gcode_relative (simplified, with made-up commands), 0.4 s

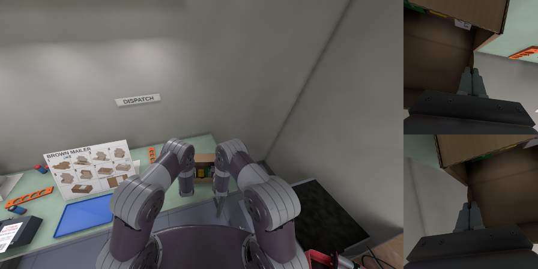R 509 -98 137, 91 -4 -41, 6 100 4, 6. L 501 102 138, 90 13 -42, -16 99 -3, 6. Base. Camera 24 1 849, 72 0 -69, 1 -100 0

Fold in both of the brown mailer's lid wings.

T1 G91 G1 X-12.5 Y-3.1 Z-17.6 A-1.1 B-11.0 C3.2 S16.2
T2 G91 G1 X-13.1 Y1.0 Z-17.0 A1.6 B-10.6 C-2.6 S0.3
